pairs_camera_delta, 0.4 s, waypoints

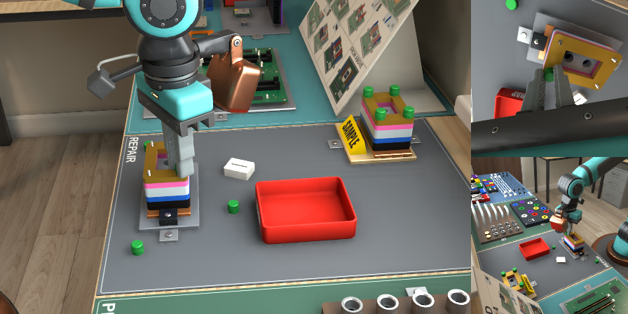R -71 8 770, 3 84 54, -56 -43 70, 13. Camera 506, -3 -84 -55

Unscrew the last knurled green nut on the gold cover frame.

position x=+0 y=-1 z=+0 rotation rx=-1.8 ry=-49.7 rz=-32.2 grip=-13
